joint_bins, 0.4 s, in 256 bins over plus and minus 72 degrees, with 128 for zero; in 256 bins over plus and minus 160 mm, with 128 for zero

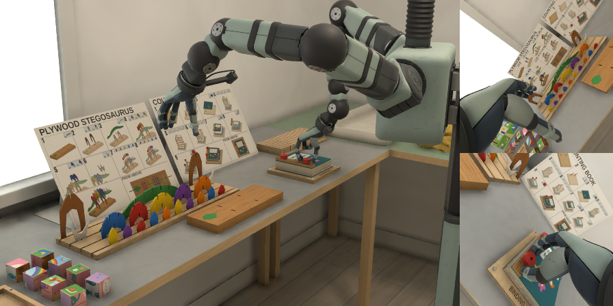R joints 123 23 -7 131 -6 45 -21, 405 -284 74, -1 0 -100, 99 -12 -1, 34, tips 13 16 104, 20 62 105, 5 62 105, -8 33 55. L joints 148 61 37 92 50 -22 -79, 530 372 325, 0 0 -100, -91 41 1, 81, tips 13 10 103, 18 -89 104, 3 -89 105, -11 -90 102. Torso joints 749. Base. Camera -111 1612 694, 37 -88 -30, -92 -39 0

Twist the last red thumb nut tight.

129 141 111 114 86 82 49 108 128 128 128 128 128 128 128 128 128 128 128 128 128 128 128 128 128 128 128 255 128 128 128 128 128 128 128 128 128 128 128 128 128 128 128 128
